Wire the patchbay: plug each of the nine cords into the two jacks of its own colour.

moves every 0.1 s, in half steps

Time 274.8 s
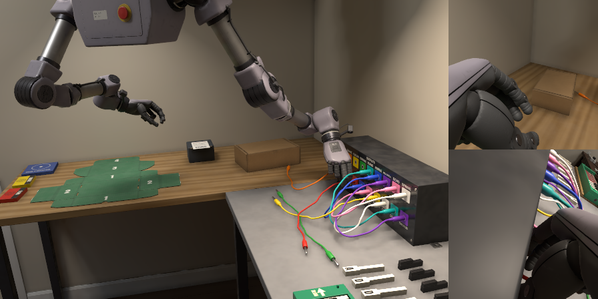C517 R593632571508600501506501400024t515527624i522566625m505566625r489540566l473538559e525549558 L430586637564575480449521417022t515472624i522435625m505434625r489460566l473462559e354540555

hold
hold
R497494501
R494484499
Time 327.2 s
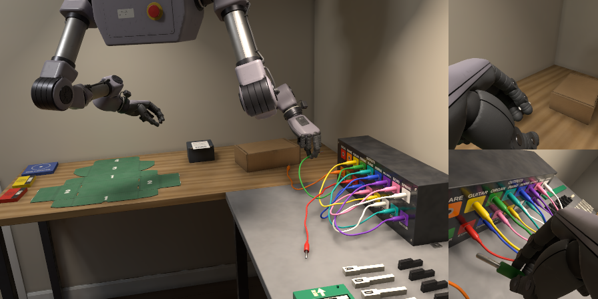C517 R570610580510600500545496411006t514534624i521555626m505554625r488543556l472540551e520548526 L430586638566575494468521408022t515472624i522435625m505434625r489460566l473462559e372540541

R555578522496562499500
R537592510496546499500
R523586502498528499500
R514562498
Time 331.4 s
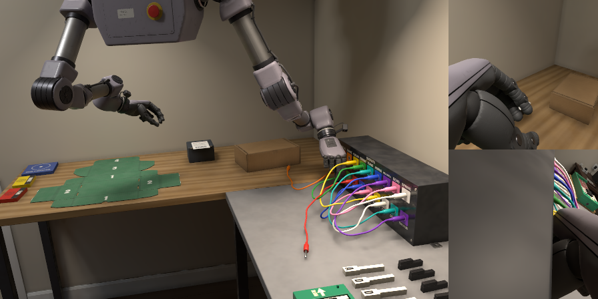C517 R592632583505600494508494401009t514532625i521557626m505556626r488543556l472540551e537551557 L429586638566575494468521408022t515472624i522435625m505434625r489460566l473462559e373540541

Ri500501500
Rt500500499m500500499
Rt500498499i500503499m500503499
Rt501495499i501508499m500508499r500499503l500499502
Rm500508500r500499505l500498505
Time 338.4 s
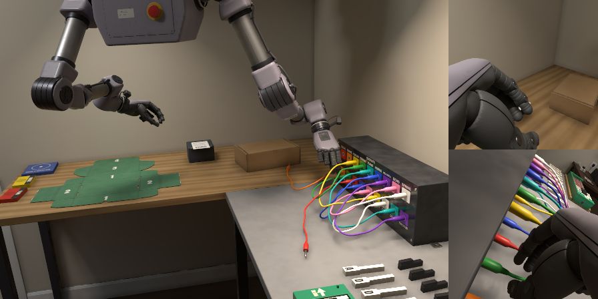C517 R588625585510599495507494400019t515530624i522564625m505564625r489540566l473537560e536551553 L429586638566575494468521408022t515472624i522435625m505434625r489460566l473462559e372540541

R467440506507498500500
R464438499512496497500t500498500i500501500m500501500
R458444507517490497500
R453454525518482496500
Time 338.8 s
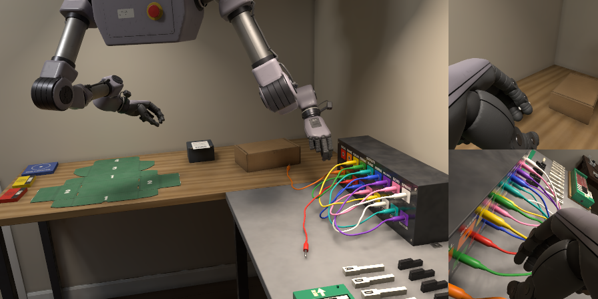C517 R580612587512599505512503401021t515528624i522565625m505565625r489540566l473537560e535549541 L429586638566575494468521408022t515472624i522435625m505434625r489460566l473462559e372540541

R450472555506470495500
R448484583495458494500
R446494609487450498500
R449502619483442503500
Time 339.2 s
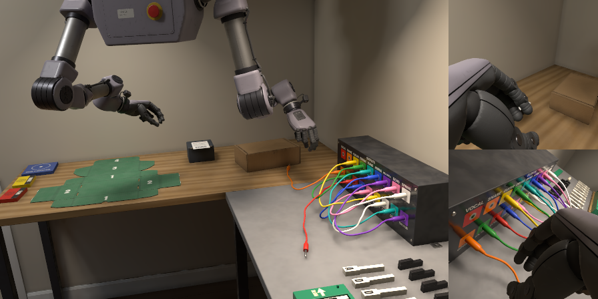C517 R570609602513599506537501407022t515528624i522565625m505565625r489540566l473537560e519556550 L429586638566575494468521408022t515472624i522435625m505434625r489460566l473462559e373540541

R459514618488436503500
R463524616493432503500
R465536610499430502500
R467550607502428501500
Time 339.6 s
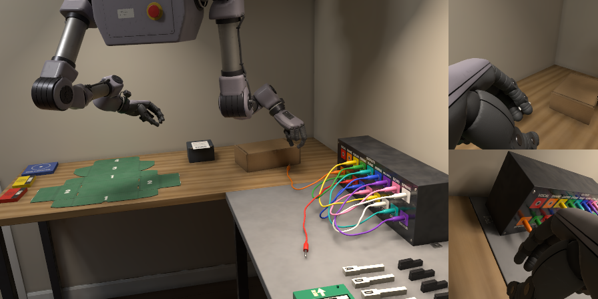C517 R561615629508600505580497440022t515528624i522565625m505565625r489540566l473537560e505559567 L429586638566575494468521408022t515472624i522435625m505434625r489460566l473462559e373540541

R474564595502434501500
R478572578503442502500
R486574557503456502500
R490568535502472501500
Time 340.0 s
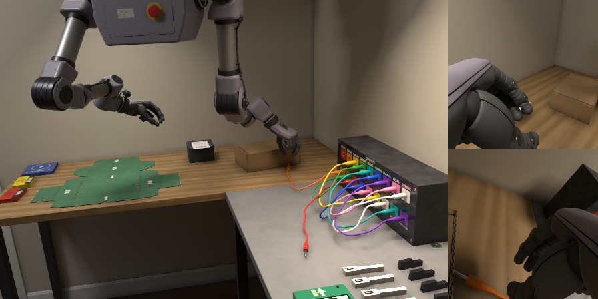C517 R557629644504600507596498473022t515528624i522565625m505565625r489540566l473537560e501558574 L429586638566575494468521408022t515472624i522435625m505434625r489460566l473462559e373540541

R496552516502486501500
R497534508
R502516501
hold
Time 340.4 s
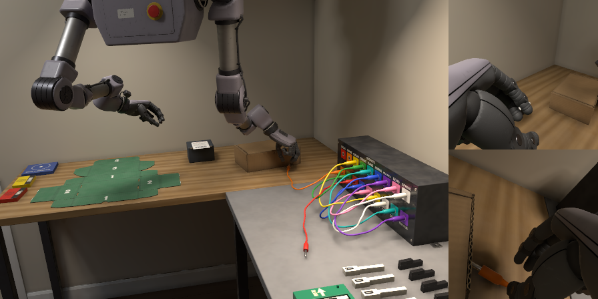C517 R557635646504600508597498477022t515528624i522565625m505565625r489540566l473537560e501558578 L429586638566575494468521408022t515472624i522435625m505434625r489460566l473462559e373540541

hold
hold
R502510504
R503520510
R504530515501502498500
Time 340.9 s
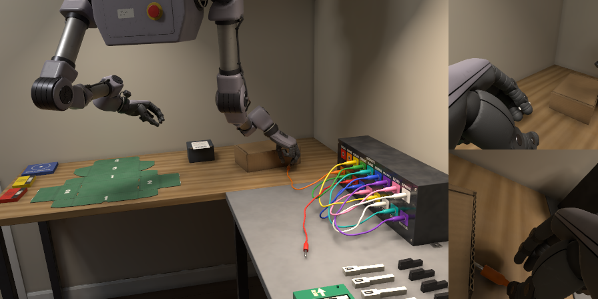C517 R557637646503600508597498477022t515528624i522565625m505565625r489540566l473537560e502557579 L429586638566575494468521408022t515472624i522435625m505434625r489460566l473462559e372540541

R506536516
R505536511500502500500
R504530505
R499524502
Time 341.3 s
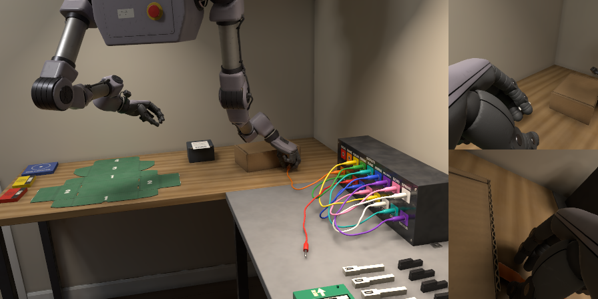C517 R558644649504600508597498475022t515528624i522565625m505565625r489540566l473537560e505556586 L429586638566575494468521408022t515472624i522435625m505434625r489460566l473462559e373540541

R499516502
hold
R498506499
Rt501503500i500498500m500498500
Rt501505500i500496500m500496500
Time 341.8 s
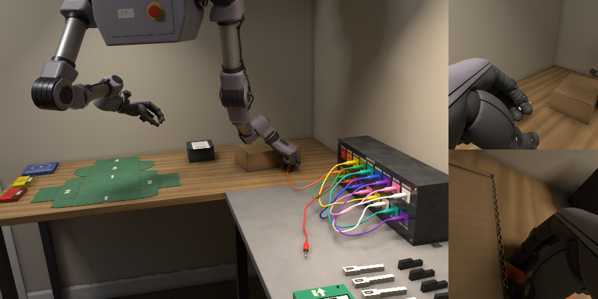C517 R558646649504600508597498475022t514528624i522565625m505564625r489540566l473537560e505555588 L430586638566575494468521408022t515472624i522435625m505434625r489460566l473462559e373540541

hold
Rt501505500i500496500m500496500
Rt501505500i500496500m500496500
Rt501505500i500496500m500496501
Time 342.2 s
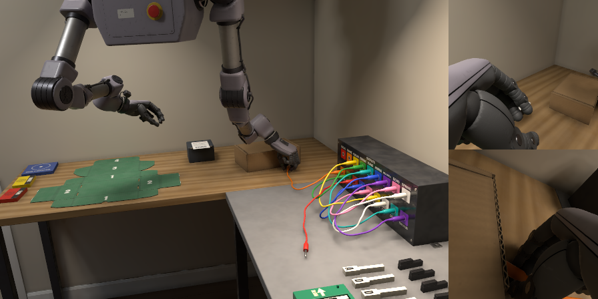C517 R558646649504600508597499476015t513530625i522560625m505559625r489540566l473537560e505555588 L429586638566575494468521408022t515472624i522435625m505434625r489460566l473462559e372540541

Rt502506500i500496500m500496501
Rt502507499i500495500m500496500
Rt501503499i500495500m500495500
Rt502510498i500497499m500497499
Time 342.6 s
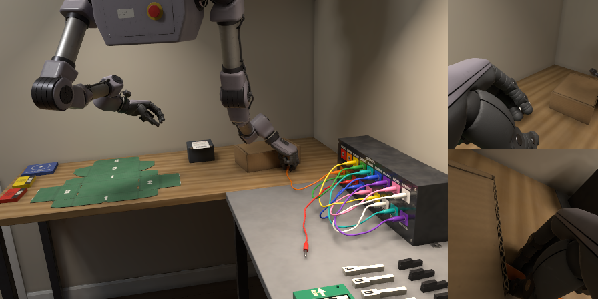C517 R558645649504600508597498475010t514531625i521556626m505555625r489540566l473537560e505555588 L430586638566575494468521408022t515472624i522435625m505434625r489460566l473462559e373540541

Rt503524492i499491496m500492496r500500498l500500498
Rt505537484i499486493m500487492r500500497l500500497
Rt506539481i499483492m500485491
Ri499482492m500484491r500500497l500500497
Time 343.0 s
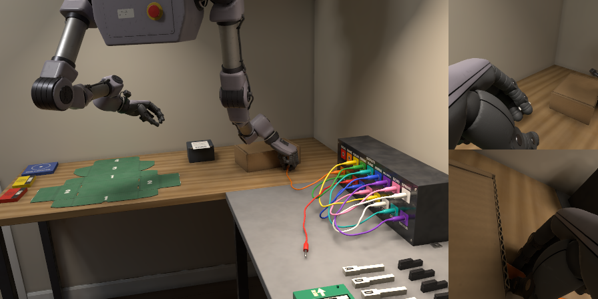C517 R558646650504600508597498475007t514533624i521556625m505554625r489540563l473537557e505555588 L429586638566575494468521408022t515472624i522435625m505434625r489460566l473462559e372540541

Rr500500497
Rl500500498
Rr500500497l500500498
R500504493
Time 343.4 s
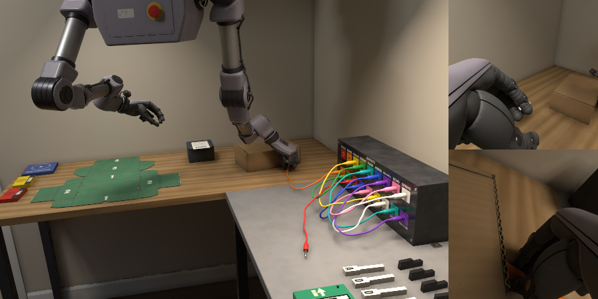C517 R558646650504600508597498475006t514534624i521556625m505554625r489540560l473537555e505555588 L429586638566575494468521408022t515472624i522435625m505434625r489460566l473462559e372540541

R498502489t505537482r500501497l500501498
R498494486
R497482483
R498466489t505533485i499483492m500485491r500501499l500501498
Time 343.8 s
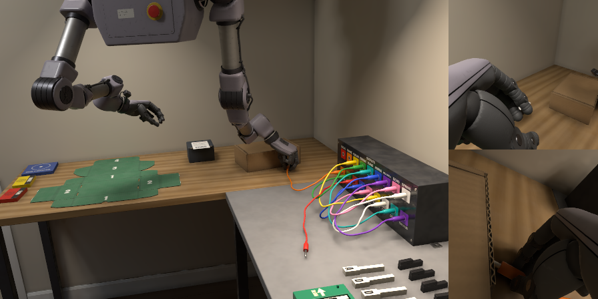C517 R558644647504600508597498475006t513534624i521556625m505555625r488541557l473538553e504556584 L429586638566575494468521408022t515472624i522435625m505434625r489460566l473462559e373540541

R499452492500502500500t505526489i499487494m500488493
R501440491500506500500r500501499l500501499
R502436487500512500500t505528489i499486494m500487493r500501499l500501499
R503438485500516500500t505532486i499484493m500485492
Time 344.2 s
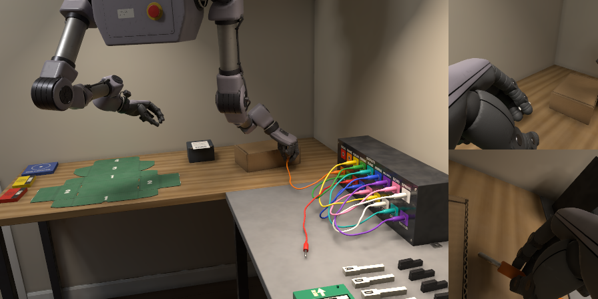C517 R558632645504600508596498471007t514534624i521556625m505555625r488542556l472539551e502558577 L429586638566575494468521408022t515472624i522435625m505434625r489460566l473462559e372540541

R502452487499516502500t505535484i499482492m500484491l500501500
R503470490499512502500t505536482i498481491m500483490
R502488497500506500500t506536483
hold
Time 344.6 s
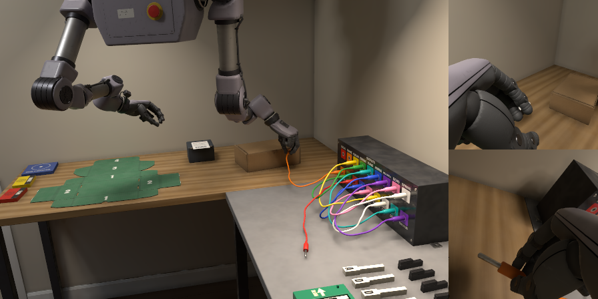C517 R558625643504600508593499463006t513534624i521556625m505555625r488543556l472540551e501558575 L429586638566575494468521408022t515472624i522435625m505434625r489460566l473462559e372540541

Rt505529488i499485494m500486493r500501500
R500500500t504526490i499487495m500487494
B499500495
Ri499486494m500487493 B495500483
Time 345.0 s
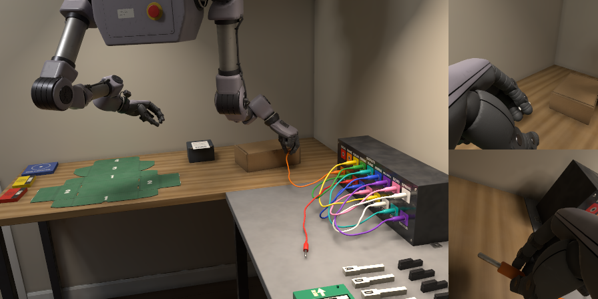C517 R558625642504600508593499463007t513534624i521556625m505555626r488543556l472540551e501558575 L430586638566575494467521408022t515472624i522435625m505434625r489460566l473462559e372540542

B491501466
B486502449
B483502438
B482502433
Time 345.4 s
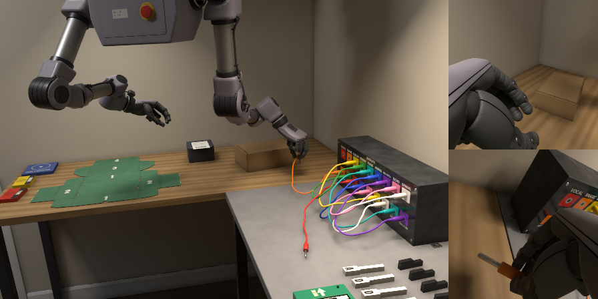C517 R565625622505600507587499451007t513533625i521556625m505555625r488544556l472540551e500558563 L437586635565575485455521413022t515472624i522435625m505434625r489460566l473462559e368540546

B483502435
B485502444
B488501455
R500500500498500499500 B493501472
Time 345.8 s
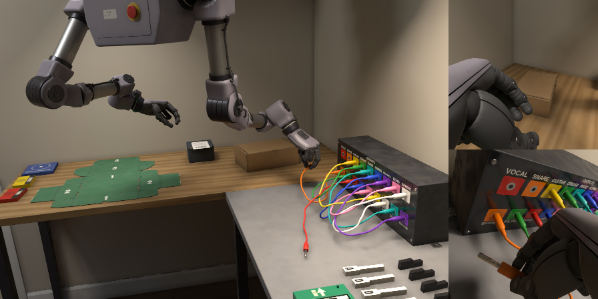C517 R570625595506600506578499437007t513533625i521556625m505555625r488544556l472540551e496558548 L446586629561575474442521422022t515472624i522435625m505434625r489460566l473462559e363540554

hold
hold
hold
hold
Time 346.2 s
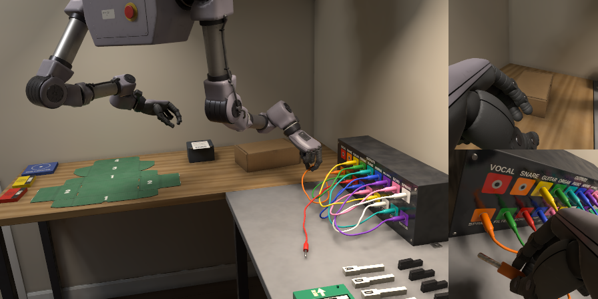C517 R571625593507600506577498436007t513533625i521556625m505555625r488544556l472540551e495558547 L447586629561575473440521423022t515472624i522435625m505434625r489460566l473462559e362540555

hold
hold
R501488498500508500500
R502476494500520500500
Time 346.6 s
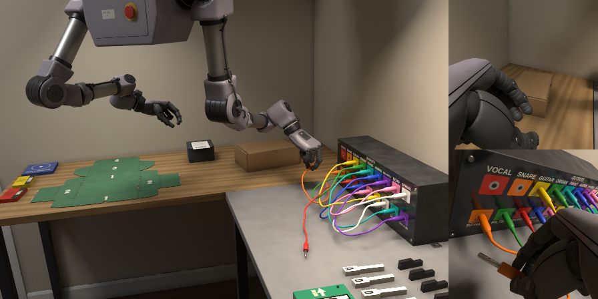C517 R571625592507600505575498434007t513533625i521556625m505555625r488544556l472540551e495558547 L447586628561575473440521423022t515472624i522435625m505434625r489460566l473462559e362540555

R506454487500540500500
R509438478502556501500
R515440465502566501500t505530487i499485493m500486491
R520454456499568502500t506534485i499483493m500484491
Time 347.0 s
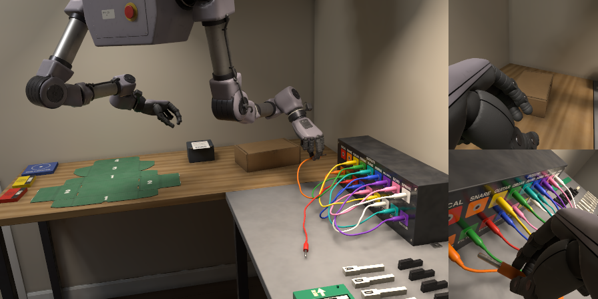C517 R573613586509600504541500409007t513533625i521556625m505554625r488544556l472540551e500557549 L447586629561575473440521423022t515472624i522435625m505434625r489460566l473462559e362540555

R525482460499556502500t507537483i499482492m500483490
R527508468499540502500
R520520481499524502500
R513518492t505529487i499485493m500486492
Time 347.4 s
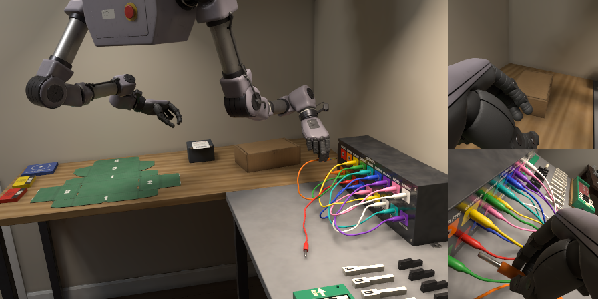C517 R577613581508600501517500402006t514534625i521556625m505555625r488544556l472540551e510556550 L447586628561575473440521423022t515472624i522435625m505434625r489460566l473462559e362540555

Rt504526489i499486494m500487493
hold
R500500500
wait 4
R499500502
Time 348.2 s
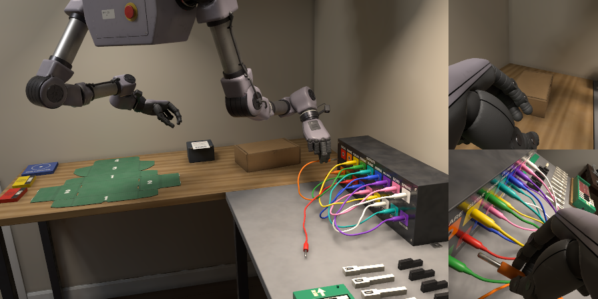C517 R578614581508600501517500401007t514533625i521556625m505555625r488544556l472540551e511555550 L447586629561575473440521423022t515472624i522435625m505434625r489460566l473462559e362540555

hold
hold
hold
R510500501501500498500
R520500502501502498500
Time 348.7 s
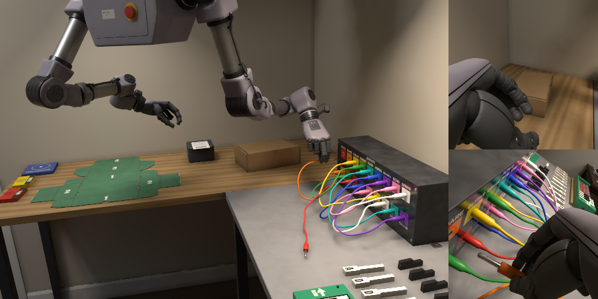C517 R578615581508600501517500401007t514533625i521556625m505555625r488544556l472540551e511555551 L447586629561575473440521423022t515472624i522435625m505434625r489460566l473462559e362540555

R534500504
R541500504501504498500
R539500504
R532500504
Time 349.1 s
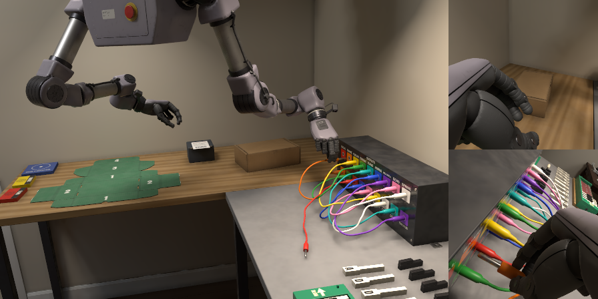C517 R586615582510600501514500401007t514533625i521556625m505555625r488544556l472540551e517553554 L447586629561575473440521423022t515472624i522435625m505434625r489460566l473462559e362540555

R528500504
R525498506
R518498503
R511498504
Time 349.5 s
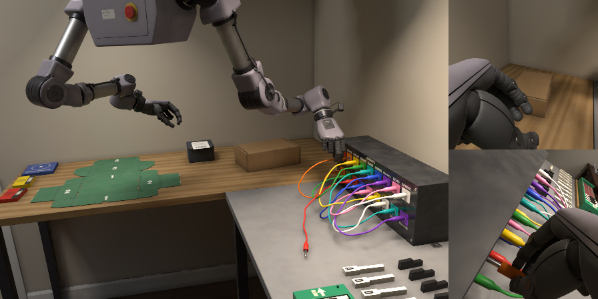C517 R591615583510600501514500401007t514533625i521556625m505555625r488544556l472540551e521551556 L447586629561575473440521423022t515472624i522435625m505434625r489460566l473462559e362540555

R508498502t504528489
Rt505532486i499484493m500485491
Rt505535484i499482492m500483490
Rt506536483i498481491
R504500501t506539480i498479490m500481488
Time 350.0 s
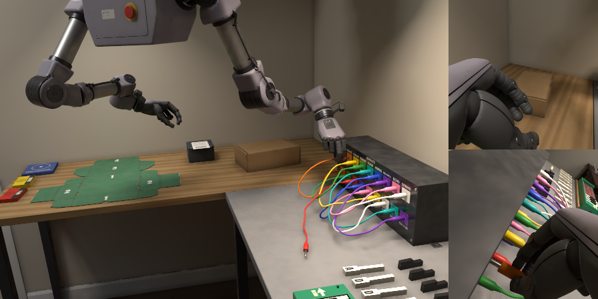C517 R591615583510600501514500401006t514534624i521556625m505554625r488544556l472540551e522550557 L447586628561575473440521423022t515472624i522435625m505434625r489460566l473462559e362540555

R508500500t507542477i498478489m500480487
R512500502m500479487
R514496502
R512494502
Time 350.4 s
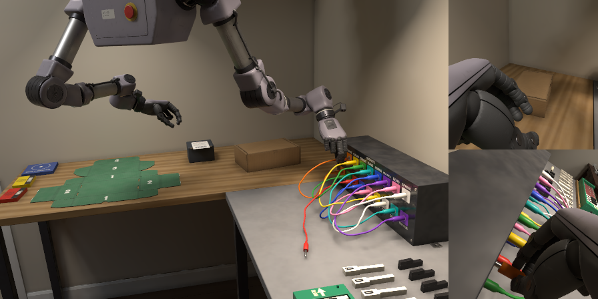C517 R593615583509600501514500401006t513534624i521556625m505555625r488544556l472540551e523550557 L447586628561575473440521423022t515472624i522435625m505434625r489460566l473462559e362540555

R513492504
R513492506t508542477
R513494506
R515494507
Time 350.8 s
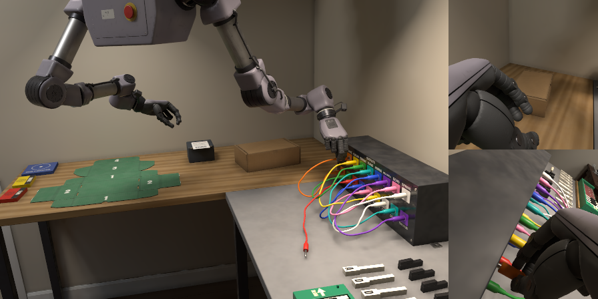C517 R593614583509600501514500401006t513534624i521556625m505555625r488544556l472540551e524549558 L446586628561575473440521423022t515472624i522435625m505434625r489460566l473462559e362540555

R515494507
R513494504
hold
hold
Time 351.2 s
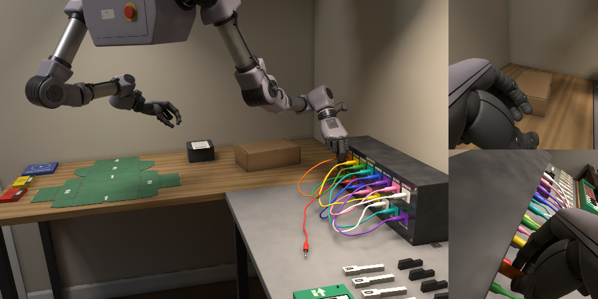C517 R594614583509600501514500401006t513534624i521556625m505555625r488544556l472540551e524549558 L446586628561575473440521423022t515472624i522435625m505434625r489460566l473462559e362540555

hold
R517496505
R522496505
R524494505
R521494507
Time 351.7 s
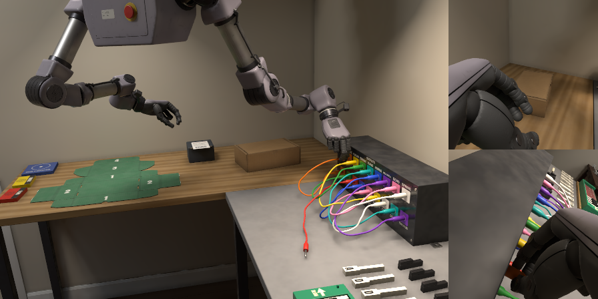C517 R596615583509600501514500401006t513534624i521556625m505555625r488544556l472540551e526548559 L446586628561575473440521423022t515472624i522435625m505434625r489460566l473462559e362540555

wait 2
Rt510542477i498477488m500478486
hold
Rt507533485i499482492m500483490
R507496504t502512497i500494498m500494497
R499498502t499500500i500501500m500501500
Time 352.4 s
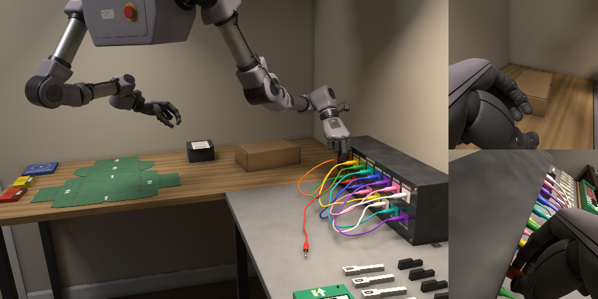C517 R596615583509600501514500401007t513534624i521556625m505555625r488544556l472540551e526548559 L446586628561575473440521423022t515472624i522435625m505434625r489460566l473462559e362540555

R499500502t500499500
R499500502i500501500
Rt500500499m500500499
Rt500498499i500502499m500502499
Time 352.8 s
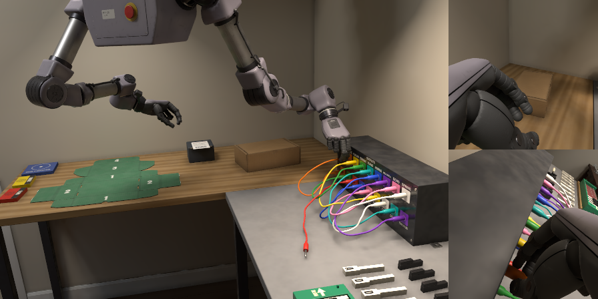C517 R595615584510600501514500401011t513532624i521559626m505557625r488544556l472540551e525549559 L447586628561575473440521423022t515472624i522435625m505434625r489460566l473462559e362540555

Rt500495499i501506499m500507499r500499503l500499502
Rt501495500i501509499m500510500r500499505l500499504
Rt502497501i501506501m500507501r500499505l500499504
R498498499t502500501i500502501m500502501r500499505l500499505
